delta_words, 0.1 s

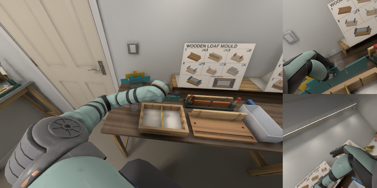R 556 106 21, -45 -1 89, 88 -18 44, 81, tips 13 -10 103, 18 89 104, 3 90 105. L 122 406 406, 33 93 16, 4 16 -99, 0, tips 13 -33 104, 21 -43 106, 7 -44 105. Base. Head 33 42. Camera 591, -2 70 72, 100 3 0

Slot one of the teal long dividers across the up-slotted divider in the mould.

R right 0 L right 22 down 15 near 32 tipnear 1 cw 2t502479491i496510496m497509494 E500500
